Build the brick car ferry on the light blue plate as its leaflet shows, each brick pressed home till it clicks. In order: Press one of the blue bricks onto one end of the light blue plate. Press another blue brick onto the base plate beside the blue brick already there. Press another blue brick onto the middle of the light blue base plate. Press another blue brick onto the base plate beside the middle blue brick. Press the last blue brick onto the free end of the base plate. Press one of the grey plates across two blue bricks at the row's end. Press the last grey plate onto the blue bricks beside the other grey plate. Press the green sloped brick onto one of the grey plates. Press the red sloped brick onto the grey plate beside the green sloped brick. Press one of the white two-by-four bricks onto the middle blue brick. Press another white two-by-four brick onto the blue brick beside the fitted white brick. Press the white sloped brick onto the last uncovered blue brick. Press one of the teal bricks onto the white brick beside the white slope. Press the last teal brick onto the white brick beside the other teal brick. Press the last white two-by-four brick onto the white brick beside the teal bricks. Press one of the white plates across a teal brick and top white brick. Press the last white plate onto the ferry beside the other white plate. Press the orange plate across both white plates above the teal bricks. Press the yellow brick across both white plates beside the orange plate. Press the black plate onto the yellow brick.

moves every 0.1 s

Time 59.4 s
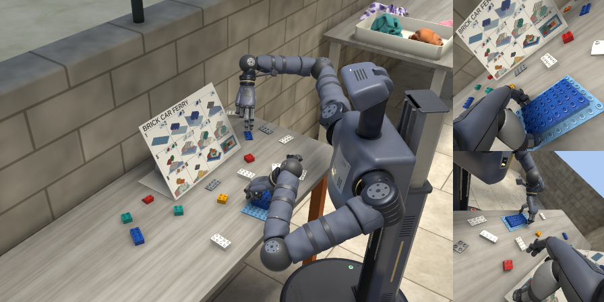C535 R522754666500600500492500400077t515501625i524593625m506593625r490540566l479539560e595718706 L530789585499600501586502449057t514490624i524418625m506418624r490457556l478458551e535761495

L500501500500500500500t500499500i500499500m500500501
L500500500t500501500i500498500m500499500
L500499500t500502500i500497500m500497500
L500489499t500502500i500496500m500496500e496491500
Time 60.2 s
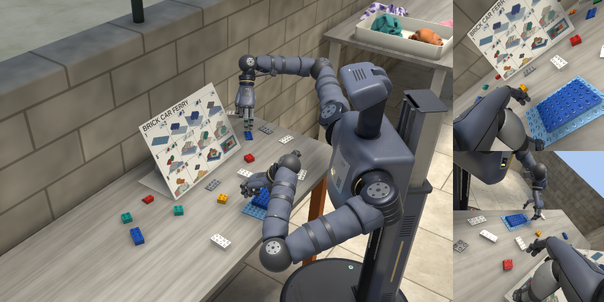C535 R521754666500600500492500400077t515501625i524593625m506593625r490540566l479539560e595718706 L526779576499600501586502449079t515500624i524407625m506406625r490460559l478459553e535755486

L476492443500501500500r500500503l500500503
L475495442r500500502l500500503
L475496441r500500502l500500502e538488445
L474496441500501500500r500500502
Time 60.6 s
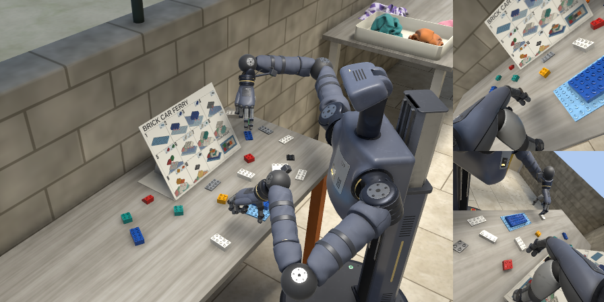C535 R521754666500600500492500400077t515501625i524593625m506593625r490540566l479539560e595718706 L515776550499600501586502449077t515500624i524408625m506407625r490460563l478460557e549751460

L474496441500501500500r500500502
L475497441r500500502l501500501
L475496442r500500502
L474496442499501499500
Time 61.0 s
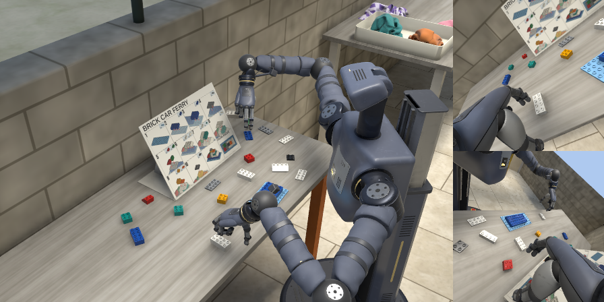C535 R521754666500600500492500400077t515501625i524593625m506593625r490540566l479539560e595718706 L503774524499600501585502448077t515500624i524408625m506407625r490460565l479460559e566747444

L474496441
L475496441
L475497441
L475496442500501501500
